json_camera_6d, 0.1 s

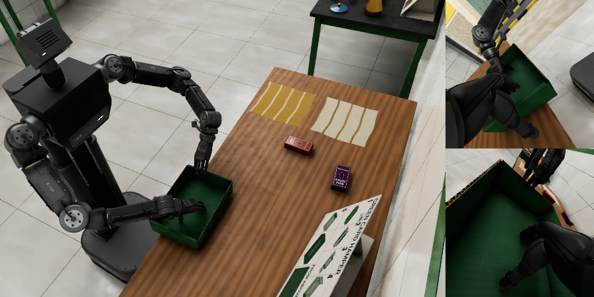R -128 261 1461, 8 66 75, 74 -54 40, 81, tips 13 -10 103, 18 90 104, 4 89 105, -10 90 102, -24 88 85. L -85 64 1522, 8 64 77, 41 -72 56, 81, tips 12 9 103, 18 -87 105, 3 -88 105, -11 -89 102, -23 -86 87. Base. Camera 2075, -7 -66 -75
{"right": {"position": [-0.128, 0.261, 1.461], "rotation": [-0.673, -0.518, 0.528, 0.735, -0.544, 0.404], "gripper": 0.081, "thumb": [0.013, -0.010, 0.103], "index": [0.018, 0.090, 0.104], "middle": [0.004, 0.089, 0.105], "ring": [-0.010, 0.090, 0.102], "little": [-0.024, 0.088, 0.085]}, "left": {"position": [-0.085, 0.064, 1.522], "rotation": [-0.910, -0.267, 0.316, 0.406, -0.722, 0.560], "gripper": 0.081, "thumb": [0.012, 0.009, 0.103], "index": [0.018, -0.087, 0.105], "middle": [0.003, -0.088, 0.105], "ring": [-0.011, -0.089, 0.102], "little": [-0.023, -0.086, 0.087]}, "base": [0.000, 0.000, 0.000]}

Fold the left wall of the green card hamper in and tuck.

{"right": {"position": [-0.130, 0.267, 1.465], "rotation": [-0.674, -0.522, 0.523, 0.737, -0.524, 0.426], "gripper": 0.072, "thumb": [0.013, -0.010, 0.103], "index": [0.018, 0.090, 0.104], "middle": [0.004, 0.080, 0.107], "ring": [-0.010, 0.090, 0.102], "little": [-0.024, 0.088, 0.085]}, "left": {"position": [-0.067, 0.052, 1.526], "rotation": [-0.908, -0.272, 0.319, 0.411, -0.725, 0.553], "gripper": 0.081, "thumb": [0.012, 0.010, 0.103], "index": [0.018, -0.089, 0.104], "middle": [0.003, -0.090, 0.105], "ring": [-0.011, -0.090, 0.102], "little": [-0.023, -0.087, 0.086]}, "base": [0.000, 0.000, 0.000]}
